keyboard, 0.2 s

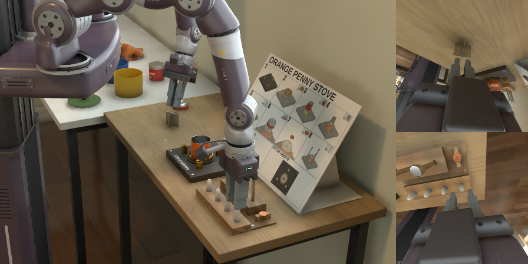R 100 797 1281, -1 100 0, 43 0 -90, 28. L -64 801 1845, -20 91 -36, 88 0 -48, 14. Base. Camera 877, 1 44 90, 100 -1 0

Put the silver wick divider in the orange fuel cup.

L> a1 f6 w1
